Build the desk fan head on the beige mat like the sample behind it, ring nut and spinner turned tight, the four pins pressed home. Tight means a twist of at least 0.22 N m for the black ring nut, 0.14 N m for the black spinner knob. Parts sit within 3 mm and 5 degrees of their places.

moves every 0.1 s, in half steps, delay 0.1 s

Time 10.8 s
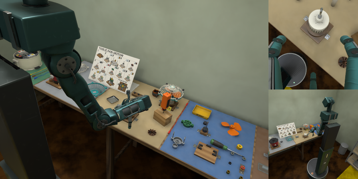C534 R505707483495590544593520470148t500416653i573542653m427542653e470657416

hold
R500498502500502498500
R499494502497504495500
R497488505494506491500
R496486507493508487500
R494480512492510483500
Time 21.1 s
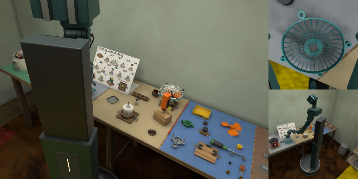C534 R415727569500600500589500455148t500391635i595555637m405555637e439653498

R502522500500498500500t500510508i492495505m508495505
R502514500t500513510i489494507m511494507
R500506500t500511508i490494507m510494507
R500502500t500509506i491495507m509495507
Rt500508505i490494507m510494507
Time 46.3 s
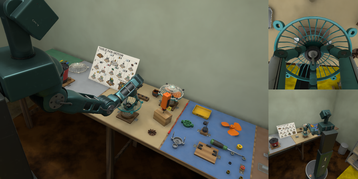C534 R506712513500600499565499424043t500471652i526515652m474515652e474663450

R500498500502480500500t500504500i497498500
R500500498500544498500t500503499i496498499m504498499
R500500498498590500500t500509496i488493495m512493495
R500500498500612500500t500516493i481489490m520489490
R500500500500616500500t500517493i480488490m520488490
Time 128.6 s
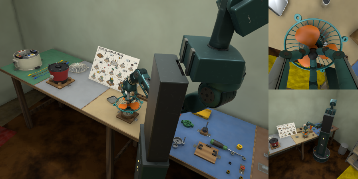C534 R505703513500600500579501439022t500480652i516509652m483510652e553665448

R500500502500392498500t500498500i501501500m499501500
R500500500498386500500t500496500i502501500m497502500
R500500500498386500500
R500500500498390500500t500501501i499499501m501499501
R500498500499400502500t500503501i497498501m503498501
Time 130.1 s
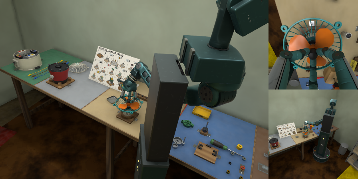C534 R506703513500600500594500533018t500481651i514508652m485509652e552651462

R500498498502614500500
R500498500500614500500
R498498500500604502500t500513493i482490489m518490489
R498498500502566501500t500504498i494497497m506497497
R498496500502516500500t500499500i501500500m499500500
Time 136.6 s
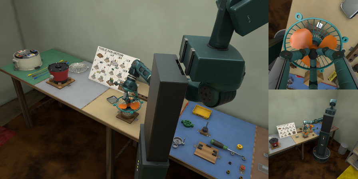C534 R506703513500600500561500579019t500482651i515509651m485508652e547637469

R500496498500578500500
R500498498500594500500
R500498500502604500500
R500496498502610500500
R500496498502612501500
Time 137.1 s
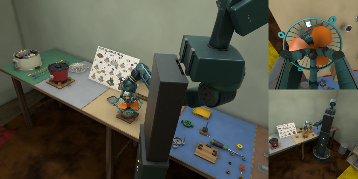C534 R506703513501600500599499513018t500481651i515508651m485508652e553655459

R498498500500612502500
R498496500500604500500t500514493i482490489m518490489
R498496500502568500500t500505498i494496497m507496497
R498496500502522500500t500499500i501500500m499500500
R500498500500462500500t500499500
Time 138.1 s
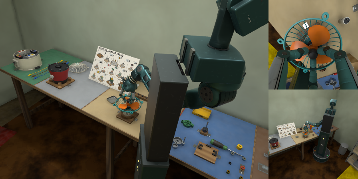C534 R505703513501600500599499512027t500476651i518511651m482511651e553659456

R500498500500400502500t500506501
R500498500500412500500t500503501
R500498500500426500500t500505500i497498500m503498500
R500500500498454500500t500505498i493496497m507496497
R500500500500488500500t500513494i483490491m517490491
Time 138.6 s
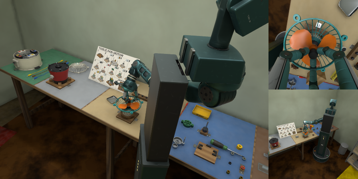C534 R505703513500600500561500579023t500480653i517510653m483510653e548640468

R500500500500530500500t500519489i475486483m525486483
R500498498500560500500t500519489i475486483m525486483
R500498498500578500500
R500498498500594500500
R500498498500606500500
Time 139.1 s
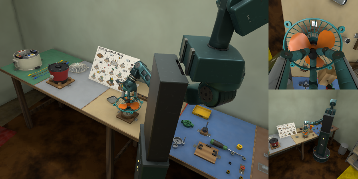C534 R506703513500600500588500548018t500482651i515509652m485509651e550648464

R500498498500612500500i477487484
R500498498502614500500
R500498500502614500500
R500496500500600502500t500512494i484491491m516491491
R500496500500562502500t500503499i496498498m504498498
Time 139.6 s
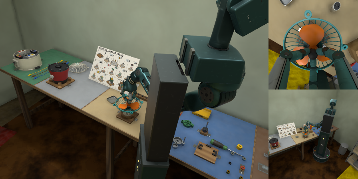C534 R506703513500600500588499452018t500482651i515509651m485509651e554663451

R498496500502512500500t500499500i501500500m499500500
R500498500500452500500t500499500i501501500
R500498500500408500500t500498500i501501500m499501500
R500500500500390500500t500498500m498501500
R500500500500388500500t500497499i503501499m497502499
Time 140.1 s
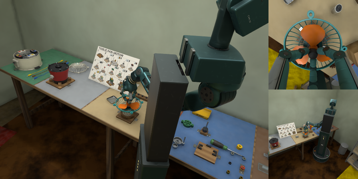C534 R505703513500600500597500476025t500479652i518510652m482510652e554663452

R500500500498388500500
R500500500498392500500t500503501i497498501m503498501
R500498500500402500500t500502501i498499501m502499501
R500498500500414500500t500503501i497498501m502499501
R500500500500432500500t500501500i499499500
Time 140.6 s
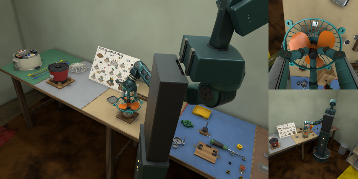C534 R506703513500600500576499565025t500479652i518510653m483510652e550647464

R500500498499460502500t500507497i490494495m509495496
R500500498500496500500t500515493i481489489m519489489
R500500500500536500500
R500498498500564500500t500514493i481489488m518490489
R500498498500582500500t500512494i483490490m517490490
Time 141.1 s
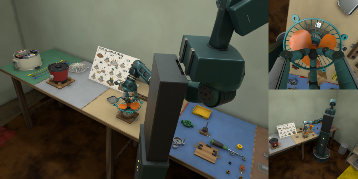C534 R505703513500600500571500570019t500481652i515509652m485509651e548640468

R500498498500598500500
R500498498500608500500t500513494i482489489m518490490
R500498498502612500500t500515493i481489488m519489489
R500498498502614500500t500517492i478487486m521488487
R500498500500614502500t500519490i476486484m523486485
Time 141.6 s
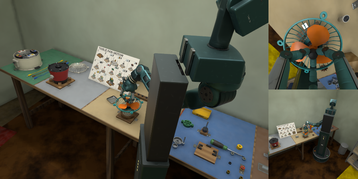C534 R506703513501600500599499487019t500482651i515509652m485509651e553659456

R500496500500594502500t500511495i486492492m514492493
R500496500502554500500t500501500i499499500m501499500
R498498500502500500500t500499500i501501500m499500500
R500498500500440500500t500498500i501501500m499501500
R502500500498402500500t500498499i501501499m499501499
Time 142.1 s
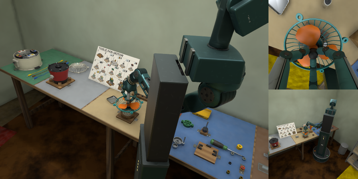C534 R505703513500600500583500445023t500480652i517510653m483510652e553665449

R500500500498390500500t500498499i501501499m498501499
R500500500500388500500t500497500i503502500m497502500
R500500500500386500500t500497500i502501500
R500500500500394502500t500502501i497498501m502499501
R500498500499406502500
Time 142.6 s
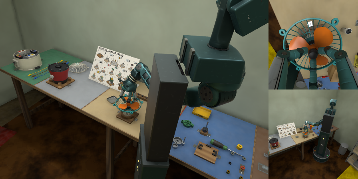C534 R506703513501600500592499540030t500476652i520511652m480511652e552654460

R500498502500416500500i496498500
R498498500500438500500t500505500i499499499m503498500
R497500497500466500500t500505498i493496496m506497497
R500500498500504500500t500511494i484491491m515491491
R502500500500544500500t500516491i476486485m523487485
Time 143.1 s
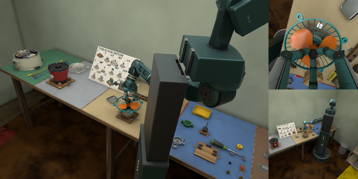C534 R505703513500600500559500581021t500481652i516509652m483510652e547637469

R502498500500568500500t500518491i475486484m524486484
R501498498500586500500t500518490i475486484m525486484
R500498498500600500500
R500496498500610500500
R500496498500614500500
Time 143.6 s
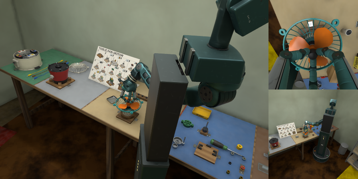C534 R506703513501600500597499523018t500482651i514508651m485509651e552653461

R500496498500614500500
R500496498502612500500t500518491i477487485m523487485
R498496499502586501500t500509496i488493494m512493494
R498496499502544501500t500499500i500500501m501500500
R500496500500486500500i501500500m499500500
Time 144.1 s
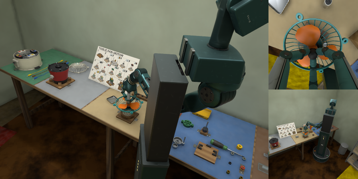C534 R506703513500600500579500439020t500481651i515509652m484509652e553665449

R500498500500432500500t500499499i501500499m499501499
R500500500498398500500t500499499i501500498m499501499
R500500500498388500500t500497500i502501499m498501500
R500500500500388500500t500497500m498501500
R500500500500388500500t500497501i502501501m498501501
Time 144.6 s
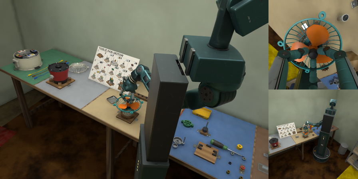C534 R506703513501600500600499504027t500477651i518510651m482511651e554660455

R500500500498396500500t500502501i498499501m502499501
R500498500499408502500
R500500500500418502500t500504500i496498500m504498500
R500500500500446500500t500505500m503498500
R500498498500476500500t500502500i499499500m501500500
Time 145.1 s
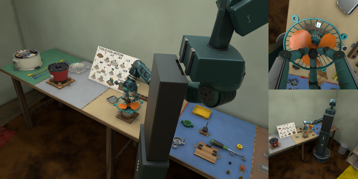C534 R506703513500600500563500577024t500479652i517510653m483510653e548641467

Rt500506497i490495495m509495495
Rt500513493i480489488m519489488
R500500500500504500500t500519489i473484481m526485482
R500498500500528500500i474485482
R500496498500558500500t500514493i480488488m519489489
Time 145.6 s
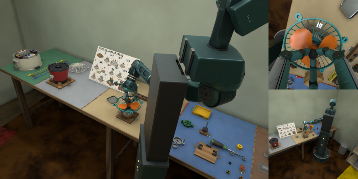C534 R506703513500600500561500579018t500482651i515509652m485509651e547638469

R500496498500580500500t500512494i483490490m517491490
R500496498500594500500m517491491
R500496498500604500500i482490490
R500496498500610500500t500514494i481489489m518490490
R500496498500612500500t500516492i479488487m521488487
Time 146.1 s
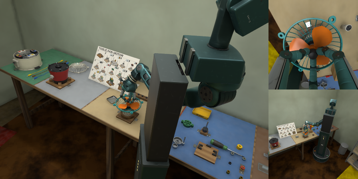C534 R506703513501600500599499511019t500481651i515509652m485509652e553656459

R500496500502612500500t500518491i476486484m523487485
R498496500502602501500t500513494i482490490m518490490
R498496500502564501500t500504499i495497498m505497498
R498496500500516500500t500499500i501500500m499500500
R500496500500456500500t500499500i501501500m499501500
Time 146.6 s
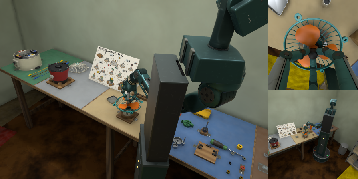C534 R505703513500600500579500438021t500481652i516509652m484509652e553665449

R500498502500418500500t500498499i501501499m499501499
R500500502500424500500t500498499i501501499m498501499
R500500500498448500500t500496499i503502499m497502499
R501500498498460500500t500498500
R501500498498462500500
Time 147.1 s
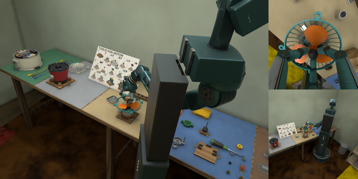C534 R505702513500600500599500486029t500476651i519511652m481511651e554661454

R500500498500462500500t500499501i502501501m498501501
R500500500500456500500i502501501
R502500500500432500500
R502500500500408500500t500502500i498499500m502499500
R500500500500404500500t500504500i496498500m504498500
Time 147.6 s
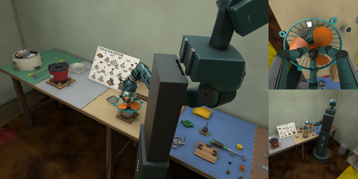C534 R506703513500600500594500534033t500475652i522512652m479512652e553655459

R498500500500414500500
R498498500500430500500t500504500i496498500m504498500
R500498498498456500500t500504500i496498500m504498500
R500498500500492500500t500502500i499499500m501499500
R500500502500534500500t500505498i492495496m508495496
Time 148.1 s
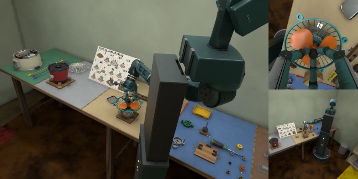C534 R505702513500600500558500581023t500480652i517510653m483510653e547637469

R502500500500562500500t500513493i482490489m518489489
R502500500500580500500t500516492i480489488m521488487
R500498500500596500500t500513493i483490490m517490490
R500498498500608500500t500514492i482490489m518490489
R500498498500612500500t500516492i481489489m520488488
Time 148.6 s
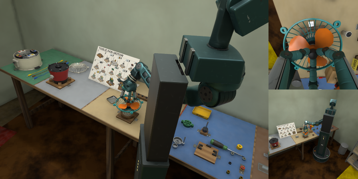C534 R506703513500600500596500528019t500481652i515509651m484509651e552652461

R500496498500614500500t500517491i479488486m522487486
R500496498502614500500t500519490i477487485m523486484
R500496500502596501500t500512495i486492492m515491492
R500496500502556501500t500502499i498499499m503498499
R500496500500506500500t500499500i501500500m499500500
